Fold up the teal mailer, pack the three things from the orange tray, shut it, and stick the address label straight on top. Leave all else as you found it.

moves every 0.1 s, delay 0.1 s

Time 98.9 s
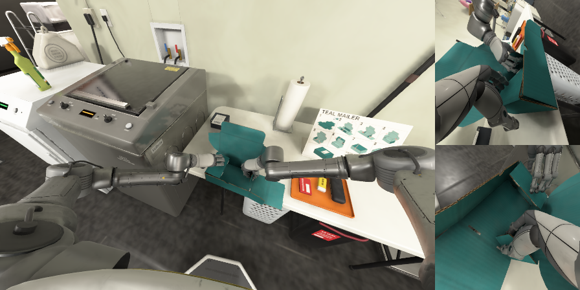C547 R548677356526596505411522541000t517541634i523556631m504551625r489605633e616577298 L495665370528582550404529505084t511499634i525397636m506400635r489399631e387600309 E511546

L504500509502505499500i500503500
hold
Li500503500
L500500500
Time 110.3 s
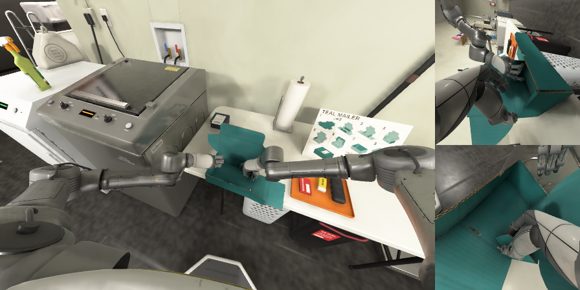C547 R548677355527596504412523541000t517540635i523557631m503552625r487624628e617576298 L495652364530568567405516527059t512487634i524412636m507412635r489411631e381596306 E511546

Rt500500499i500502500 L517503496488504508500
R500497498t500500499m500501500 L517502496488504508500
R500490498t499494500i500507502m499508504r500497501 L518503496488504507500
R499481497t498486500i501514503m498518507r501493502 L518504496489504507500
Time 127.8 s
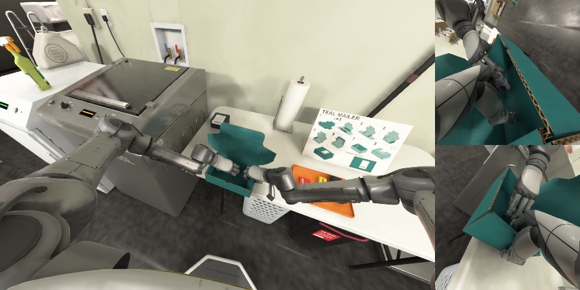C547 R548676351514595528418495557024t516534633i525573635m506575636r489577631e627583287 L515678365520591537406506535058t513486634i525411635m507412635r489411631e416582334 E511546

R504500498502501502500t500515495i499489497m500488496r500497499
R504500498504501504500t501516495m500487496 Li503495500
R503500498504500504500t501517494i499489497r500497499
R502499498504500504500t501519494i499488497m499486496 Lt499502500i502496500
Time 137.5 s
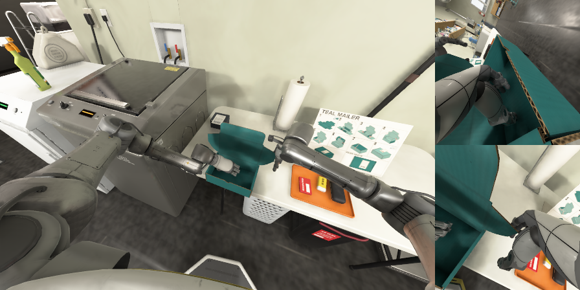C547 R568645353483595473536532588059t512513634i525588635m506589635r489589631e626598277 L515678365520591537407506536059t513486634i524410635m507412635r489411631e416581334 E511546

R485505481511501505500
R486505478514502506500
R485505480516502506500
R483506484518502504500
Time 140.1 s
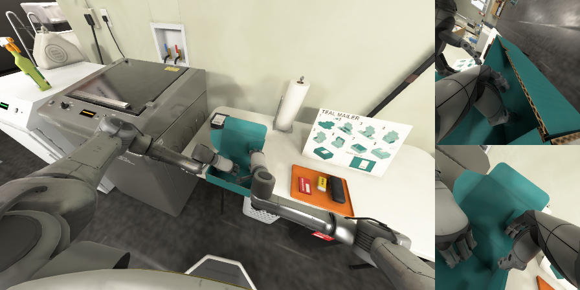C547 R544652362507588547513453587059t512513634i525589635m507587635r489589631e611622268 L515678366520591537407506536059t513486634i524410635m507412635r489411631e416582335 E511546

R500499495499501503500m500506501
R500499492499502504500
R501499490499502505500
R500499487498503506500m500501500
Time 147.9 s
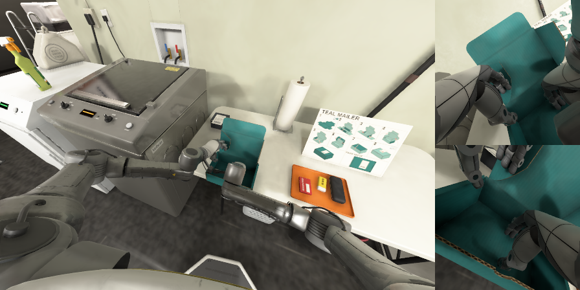C547 R524678356500600500538500592058t512513634i525588636m507588635r489589631e585629278 L505652377530589535449546427057t513487634i526413635m506414635r489411631e396598318 E511546

L506501507i499499500
Ri502503500 Lm501495500
hold
Rt500499500 Lm500494501
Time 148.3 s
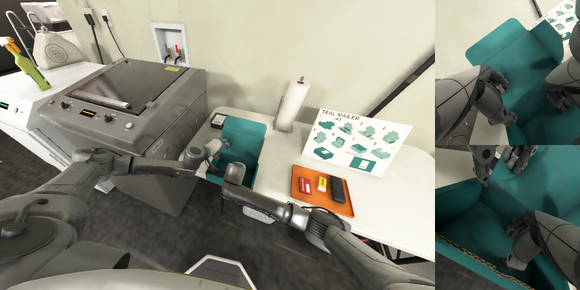C547 R524678356500600500538500592059t513514634i525589635m507589635r489589631e585629278 L507652380529588538447547430057t513487634i525412635m507414635r489411631e398599318 E511546

L500499499m500494501
Rm500502502 L496499495497498499500m500494501
Ri500502501 L491498490494496497500m500494501
L483497484490495495500
Ri500502501 L478497481487494494500
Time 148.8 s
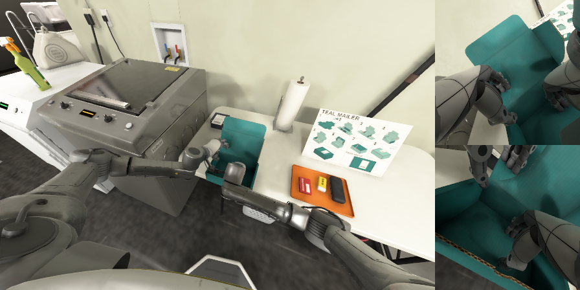C547 R524678356500600500538500593059t513514634i526589635m507588635r489589631e585629278 L504652377530589534451545426060t513487634i525412635m507409636r489411631e393598315 E511546

L475497486484493495500m500499500e478481495
Rm500503502 L475497492483494497500m500502499e481473501
L477495492485495499500m500504499
R501507498i500501500 L479494486488497499500
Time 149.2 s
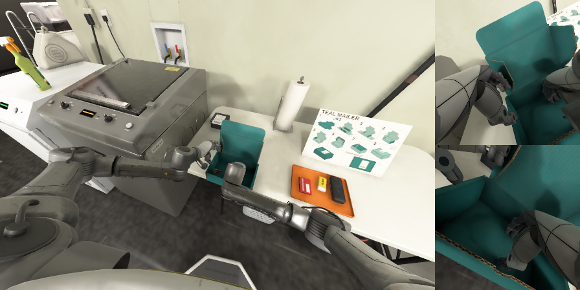C547 R524678356500600500538500593059t512513634i525589636m506588635r489589631e585629278 L494651371534593517460531414060t513487634i525412635m507409636r489411631e385589314 E511546

R502501497 L482491474493499500500
R502491497 L486491465498501502500
R504473496 L498496466503505506500e493494496
R504456495499499501500i500499500m500499499 L510501471506510508500e505497506
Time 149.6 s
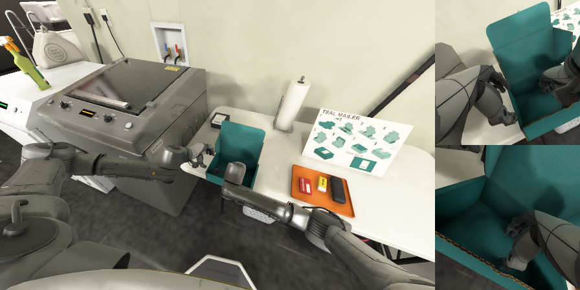C547 R524676355500600498538502593061t512513634i525590636m507591637r489589631e586628278 L487647359533594510460523411059t513487634i525412635m507411635r489411631e378584309 E511546

R506452491501497500500m500498499 L519506478507513510500
R506456486503495499500m500498499e516490505 L521510484507513511500
R506467480506491498500m500499499 L520516488507512510500
R506479475509488498500m500499499 L518523490506510509500
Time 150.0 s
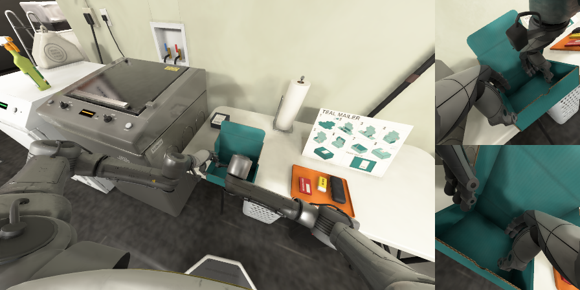C547 R526657351500600502533498594060t512513634i525589636m506589636r489589631e593624279 L494651351522596515443525422059t513487634i525412635m507411635r489411631e385586314 E511546

R506490471510486498500 L512531494504507506500
R506495471511486497500 L507534498
R505503473510486497500 L502530500e508518495
R504512477509487498500 L501521501
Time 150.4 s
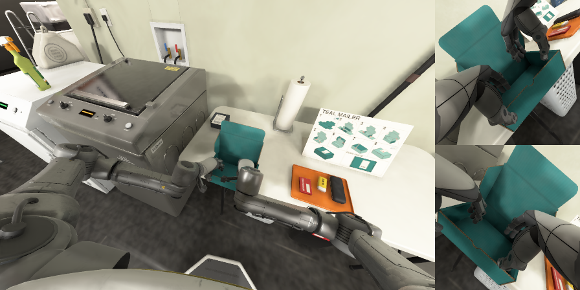C547 R528653341502598517514483598060t512513634i525589636m506588635r489589631e604625270 L498664350516597518435524428059t513487634i525412635m507411635r489411631e390595314 E511546

R504525486506492499500e517501480 L500511500
R503534495e507504486 L500504500
R502531501500499501500
R501522501
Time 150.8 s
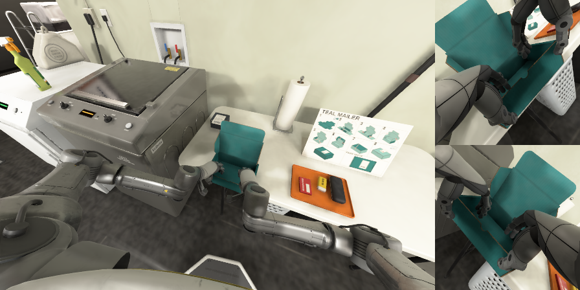C547 R530664337502597524504476597060t512513634i525589636m506588635r489589631e608626263 L498669350516597518435524428059t513487634i525412635m507411635r489411631e390597314 E511546

R503511504 L502499503
R504503507 L504499507
R507499515 L507499515
R510499523e503491513 L510499522
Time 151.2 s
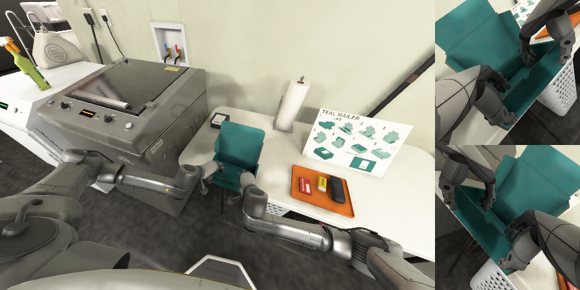C547 R531669339501597524504476597060t512513634i525589636m506588635r489589631e609626263 L499669353516597518435524428059t512487634i525412635m507411635r489411631e392597315 E511546

R513499531e504488516 L513499530
R515499536t500501500e504487517 L515499536
R516499538e502487517 L516499538
R516499538501499500500e501487517 L515498537
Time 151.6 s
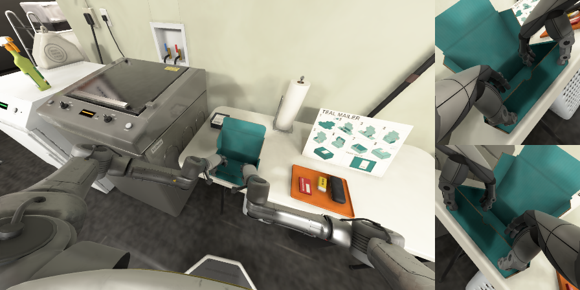C547 R536669353501597523504477597060t512513634i525589636m506588635r489589631e610621270 L504669366516597518435524428059t512487634i525412635m507411635r489411631e400595321 E511546

R517498537e500487517 L515498537
R516498537e499488517 L516498537500499500500
R515498533e497490516 L514499533
R512499528e496491514 L512498528
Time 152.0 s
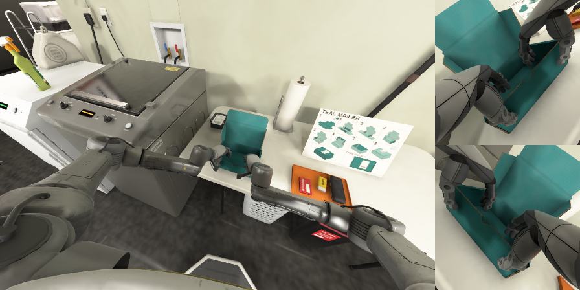C547 R542669369501597524503476597059t512513634i525589636m506588635r489589631e610615277 L511668382516597517435524428059t512487634i525412635m507411635r489411631e410592327 E511546

R509498520e496494510 L508498519
R505498512 L505498512
R502498504
R500499500 L500498501
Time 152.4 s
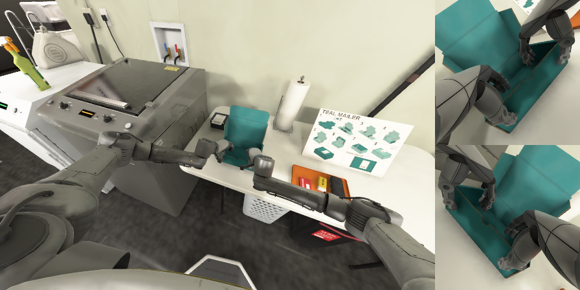C547 R546668376501597524503476597059t512513634i525589636m506588635r489589631e609614279 L514668389516597517435524428059t512487634i525412635m507411635r489411631e415592329 E511546

hold
hold
hold
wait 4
R499491497t499496500i500503500m500504500r500504500 L499491498
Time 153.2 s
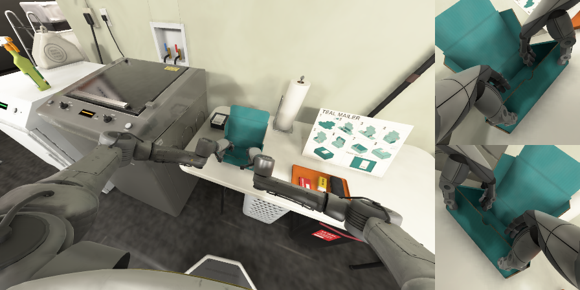C547 R546669377501597524503476597059t512513634i525589636m506588635r489589631e609614279 L514668390516597518435524428059t512487634i525412635m507411635r489411631e415592329 E511546

R499481496t499493500i500507500m500507500r500507500 L498481497
R499468495t499492500i500507500m500508500r500507500 L497467495
R499461492e511483507 L496459492e488467508
R501458484m500502500r500502500e515482504 L488457488e482465505
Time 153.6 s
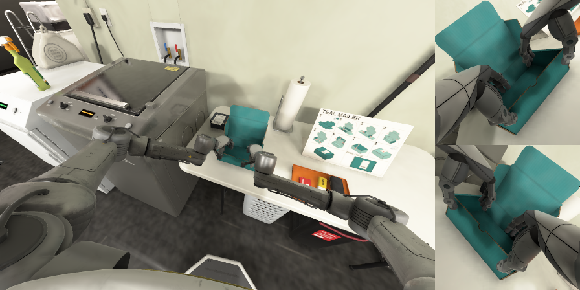C547 R545657374501597524503476597074t511506634i525596636m507596635r489596632e613610280 L513657388516597518435524428059t512487634i525412635m507411635r489411631e410583331 E511546

R504462476499499499500e519483498 L480462483500499500500e475468500
R509471469498494499500e526483489 L469472478499497501500
R513478465498489499500e533479482 L460481474498494501500
R517487464497485498500 L454491473497492502500
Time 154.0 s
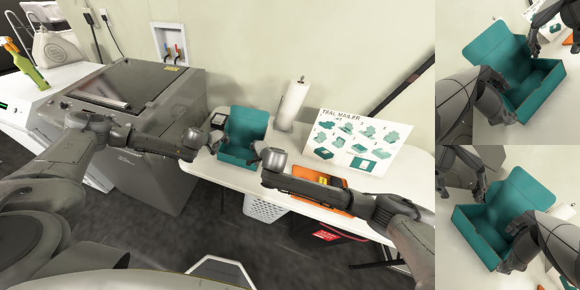C547 R549645363500597523495477597076t511505634i525596636m507597635r489597632e623603276 L501645380515597518439524424059t512487634i525412635m507411635r489411631e397572328 E511546

R518495467497483498500 L452498472496490502500
R519499469497481498500 L450503473495489502500
R519500470496481498500 L450503473496489502500e467491476
R519499470496481498500 L450503473496489503500e469488476
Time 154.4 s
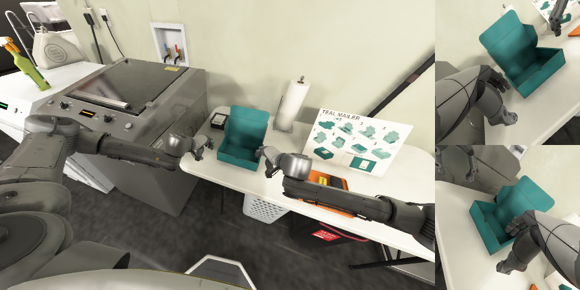C547 R556643350498598519470481593076t511505634i525596636m507597635r489597632e637592265 L480645369510598515450518415059t512487634i525412635m507411635r489411631e382569318 E511546

R519499471496481499500 L450503472496488503500e470489474
R519499471496481499500 L449503472496488503500e470487472
R519500470497481499500 L450503473496489502500
R519500470497481499500 L451503473496489502500
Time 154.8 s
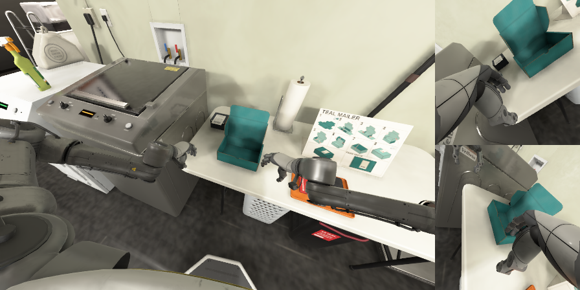C547 R563643338496599514446486583076t511505634i525596636m507597635r489597632e647577256 L460645358505599511464513407059t512487634i525412635m507411635r489411631e369563306 E511546

R519499470496481498500 L453503474496489503500
R519499471496481498500 L463502480497492502500
R518500471496481498500 L475502487497495501500
R519500471496481498500 L488501493498497501500
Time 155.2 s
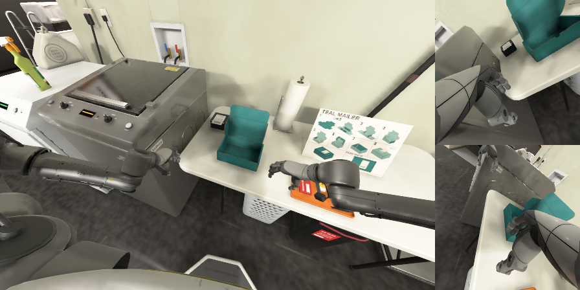C547 R571643326496600509425491565076t511505634i525596636m507597635r489597632e652560252 L444646350502600508475508403059t512487634i525412635m507411635r489411631e361559296 E511546

R519500471496481498500
R518499471496482499500e494442513
R518499472496483499500e489442519
R516499476497485498500e488453518
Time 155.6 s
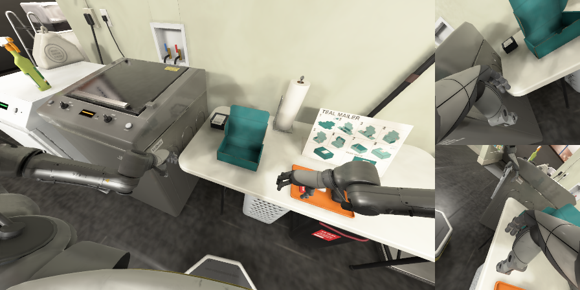C547 R578643314496600504410495544076t511505634i525596636m507597635r489597632e650539254 L443647349501600507477507403059t512487634i525412635m507411635r489411631e361558296 E511546

R512499481497488498500e491470513
R506499489e494486509
R501499495
R500500498499499499500
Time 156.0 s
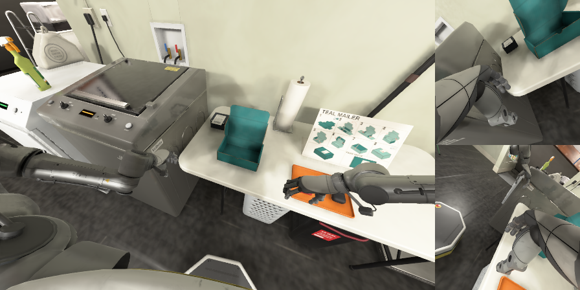C547 R582643309497600502406497534076t511505634i525596636m507597635r489597632e649531256 L443647349501600507477507403059t512487634i525412635m507411635r489411631e361558296 E511546

hold
hold
hold
R499494499e499496502 L500495499e501493503
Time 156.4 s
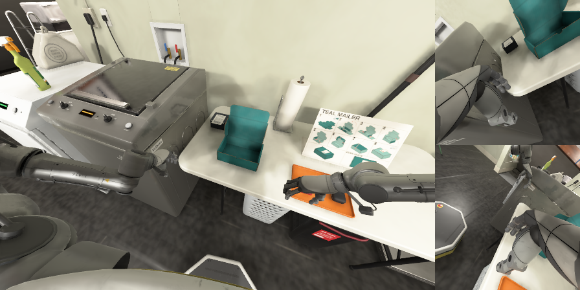C547 R582643309498600501406497533076t511505634i525596636m507597635r489597632e648531257 L443646349501600507477507403059t512487634i525412635m507411635r489411631e361558296 E511546

R500486499e500488501 L500486499e501485502
R500478499e500481501 L500477499e501479501
R500474499e500476501 L499473499e500476500
R499474498e500476500 L500474499e500475501
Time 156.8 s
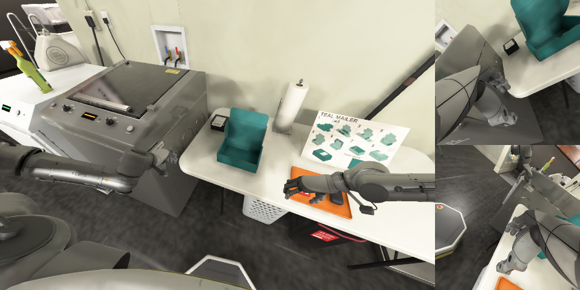C547 R582642309498600501406497533076t511505634i525596636m507597635r489597632e648531256 L443646349501600507477507403059t512487634i525412635m507411635r489411631e361557296 E511546

R499476499e500478501 L500476499e501477501
R500482499e499481505 L500482499e501481502
R500491499e499488506 L500490499e502491503
Le501499501
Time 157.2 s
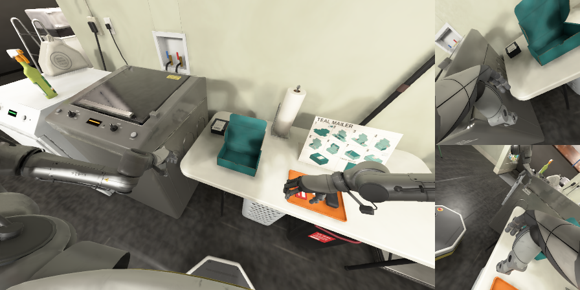C547 R582643309498600501406497533076t511505634i525596636m507597635r489597632e648531257 L443647349501600507477507403059t512487634i525412635m507411635r489411631e361558296 E511546

L500500499
hold
hold
hold
B505497499
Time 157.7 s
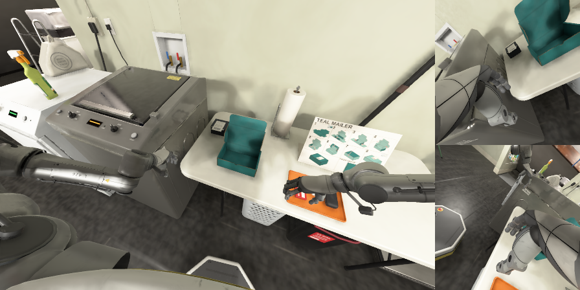C547 R582643309498600501406498533076t511505634i525596636m507597635r489597632e648531257 L443647349501600507477507403059t512487634i525412635m507411635r489411631e361558296 E511546

B515492498
B528485496
B538479494
B546475492
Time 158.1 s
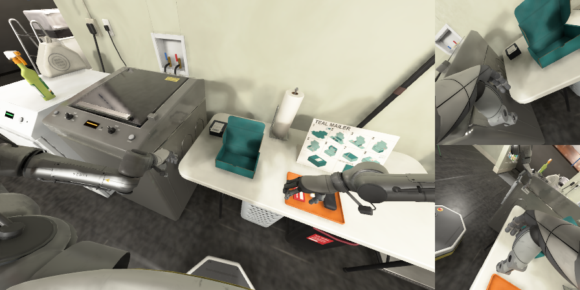C546 R582643310498600501406498533076t511505634i525596636m507597635r489597632e652531260 L444647350502600507477507403059t512487634i525412635m507411635r489411631e365558301 E511546

B550473492
B552472492
B549473492
B544476493
